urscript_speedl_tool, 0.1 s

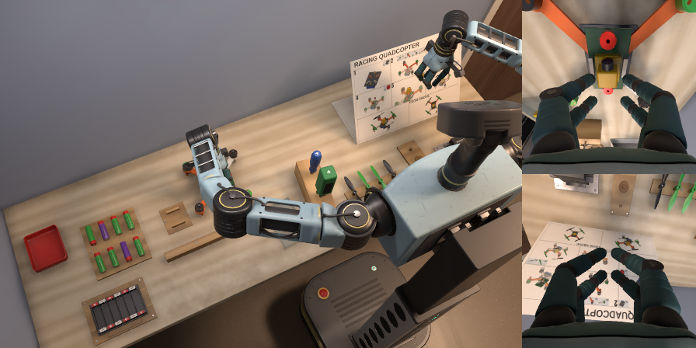R 548 1206 994, 0 100 0, -84 0 -54, 5, tips 19 -11 131, 19 10 131, -19 10 131, -19 -11 131. L -79 1400 766, 23 97 5, -31 2 95, 36, tips 18 26 131, 19 -26 131, -19 -26 131, -19 26 131. Base. Camera 1477, 3 88 48, 100 -3 0

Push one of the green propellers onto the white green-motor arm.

speedl(in_tool([0.000, 0.000, 0.000, 0.00, 0.00, 0.00]), a=5) # right
rq_move(242) # right
set_thumb([0.000, 0.000, 0.000]) # right
set_index([0.000, 0.000, 0.000]) # right
set_middle([0.000, 0.000, 0.000]) # right
set_ring([0.000, 0.000, 0.000]) # right
speedl(in_tool([-0.012, -0.006, -0.049, 0.00, 0.00, 0.00]), a=5) # left
rq_move(174) # left
set_thumb([0.000, 0.000, 0.000]) # left
set_index([0.000, 0.000, 0.000]) # left
set_middle([0.000, 0.000, 0.000]) # left
set_ring([0.000, 0.000, 0.000]) # left
set_base([0.000, 0.000, 0.00])
